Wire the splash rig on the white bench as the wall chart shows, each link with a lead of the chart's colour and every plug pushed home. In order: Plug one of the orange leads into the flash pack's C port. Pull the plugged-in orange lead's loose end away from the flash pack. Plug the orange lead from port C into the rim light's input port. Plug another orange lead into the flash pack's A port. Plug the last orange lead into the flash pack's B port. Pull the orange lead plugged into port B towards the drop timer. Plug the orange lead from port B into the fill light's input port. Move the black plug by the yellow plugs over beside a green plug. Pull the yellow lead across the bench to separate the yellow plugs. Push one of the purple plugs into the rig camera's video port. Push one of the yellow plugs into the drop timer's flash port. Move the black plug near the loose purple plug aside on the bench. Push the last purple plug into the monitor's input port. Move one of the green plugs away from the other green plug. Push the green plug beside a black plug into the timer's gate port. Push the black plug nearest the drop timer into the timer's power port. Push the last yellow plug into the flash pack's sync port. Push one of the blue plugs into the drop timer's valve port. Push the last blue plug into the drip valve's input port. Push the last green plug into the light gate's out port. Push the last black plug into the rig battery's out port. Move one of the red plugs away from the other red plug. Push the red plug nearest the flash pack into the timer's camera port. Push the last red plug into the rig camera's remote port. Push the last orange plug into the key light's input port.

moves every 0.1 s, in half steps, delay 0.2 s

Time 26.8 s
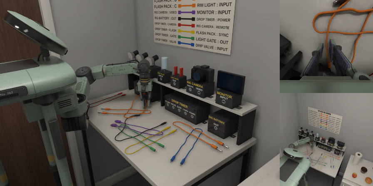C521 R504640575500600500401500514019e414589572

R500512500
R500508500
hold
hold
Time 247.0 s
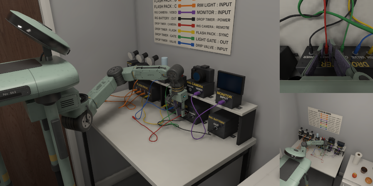C521 R553635528516598512441499581017e464588562

hold
hold
R498484498
R494466495
R489442493e495468489
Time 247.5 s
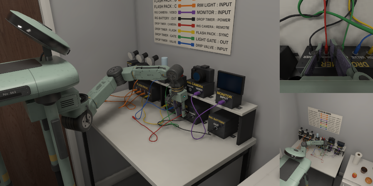C521 R553634528516598512441500581022e464588562

R483424488e491458487
R472406479500498500500e488452485
R459398471500494500500e484448482
R436406461498480502500e474444483
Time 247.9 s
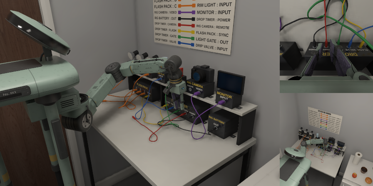C521 R550620526516598512441500581022e462582560

R419430453498462504500e466444484
R403460445498446504500e470470495
R391486446496438504500e467486505
R385510463493434505500e446486512
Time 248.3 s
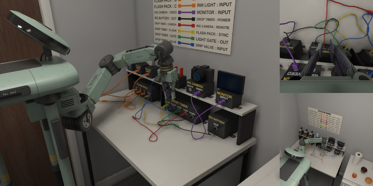C521 R535602517513598514426500567022e456570557

R385524486493434505500e424484516
R391540520494432503500e405498526
R408552552494434503500e394516531
R426566570492434503500e394528529
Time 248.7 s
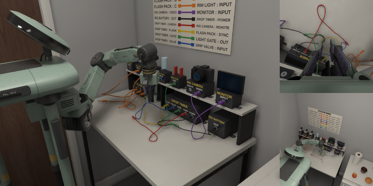C521 R510605511504599515403501524022e444567559

R440580574492434501500e401534523
R455596560494438499500
R472604539496444500500
R486590521498464500500
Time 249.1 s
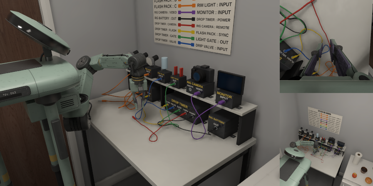C521 R495620525498599510403501475022e421572565

R493568509498484500500
R498546504
R500530500500498500500
R500516498
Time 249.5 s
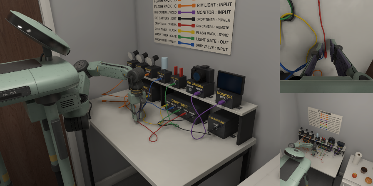C521 R492639530496600507412500453022e414578568

R500508500
R498506504
R497508510
R492506517
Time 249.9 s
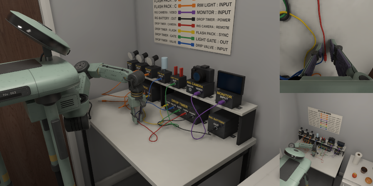C521 R492642530496600507412500453022e415580568

R487502523
R485500525e472502497
R485498527
R489498523
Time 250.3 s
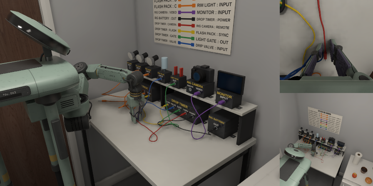C521 R489643534496600507412500453022e411582569

R492500517
R495500510
R497500506
hold
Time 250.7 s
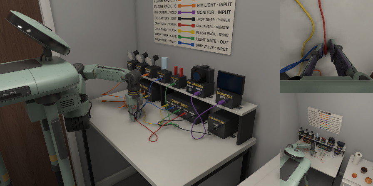C521 R487643538496600507412500453022e406583568

hold
hold
R498504500
R498506502
hold
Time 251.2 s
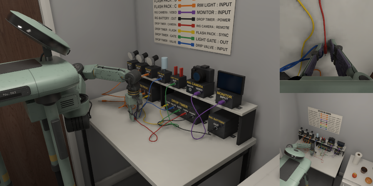C521 R487643538496600507412500453022e406583568

R500502502
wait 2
R502502502500500500479
R504502504
R504502502
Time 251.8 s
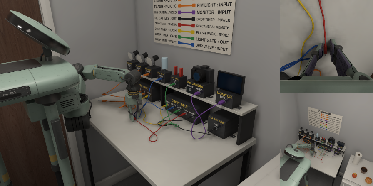C521 R487643539496600507412500453022e405583568

R502502500
hold
hold
hold
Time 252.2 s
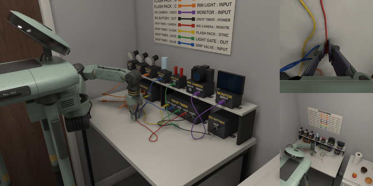C521 R487643539496600507412500453010e406583568

hold
R500486496
R501468492500502500500
R504444484500510500500
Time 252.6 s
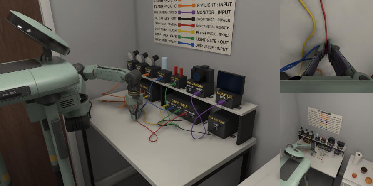C521 R488643539496600507412500453010e406583568

R507426477500522500500
R516410466500534500500
R527404455500544502500e549464491
R538408448500546502500e566460489
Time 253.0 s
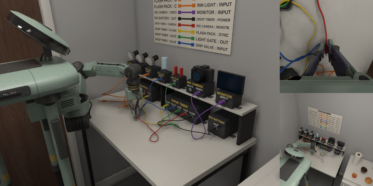C521 R488632536497600508408501460009e407580567

R547414441500548500500e578464486
R555422434500550500500e591466482
R564430430500548500500e597468474
R572436429500548500500e602468469
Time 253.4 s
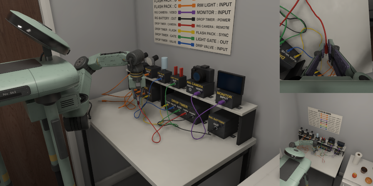C521 R496612525500600508400500493009e421572565

R576442430500548500500
R583448439500548500500
R589454455500548498500
R600468485500548498500
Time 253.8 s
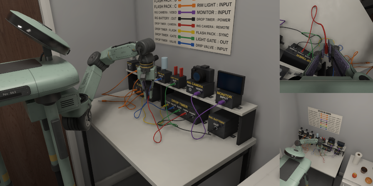C521 R511597510502600508404499529009e443565558

R607488518500548498500e575520474
R606506544500548498500e560528484
R598516557500546498500e551534489
R579522553500534498500e537530494
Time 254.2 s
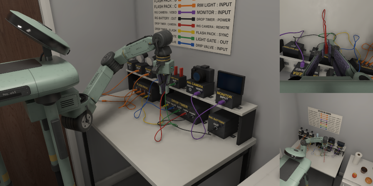C521 R532590506504600506421499561009e463566550

R558524542502522496500
R539520530502512496500
R522516518
R513510511
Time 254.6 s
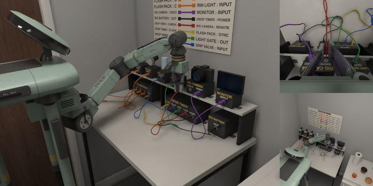C521 R550594516506600505440500580009e472572548

hold
R502502502
hold
hold
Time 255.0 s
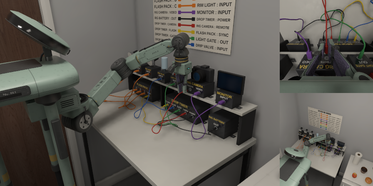C521 R553596519507600505442500581009e474574548

hold
R502500504500498500500
R505500507
R507500507500498500500
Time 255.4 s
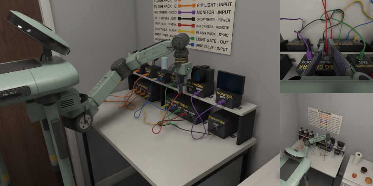C521 R553596519507600505442500581009e474574548

R506500505
R506500505
R508500505502500498500
R509500507505500492500
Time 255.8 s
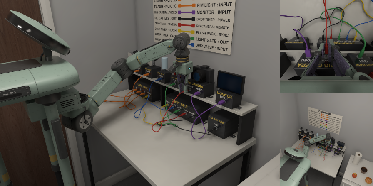C521 R554596520507600505441500580009e474574548

R509500507507500489500
R511500509510500485500
R513498509510500485500
R515498510507500491500
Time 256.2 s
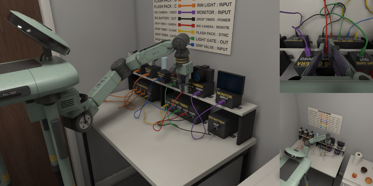C521 R556597521512599509441500581009e474574548

R517500512
R515500512
hold
R504500502e492494501
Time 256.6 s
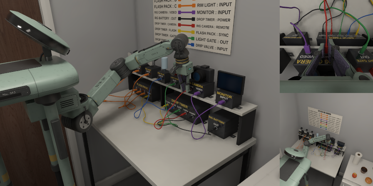C521 R557597522515598512441499581009e473574549

R498500500500498498500
R496500498
R496500500500500500500
hold
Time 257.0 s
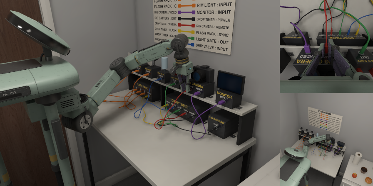C521 R557597522516598512441500580009e472573549

hold
R498500500500500500515
R500500500502500498500
hold
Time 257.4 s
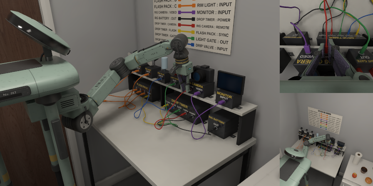C521 R557597522516598512441500581010e472573549

hold
hold
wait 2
R492488495
R481476488
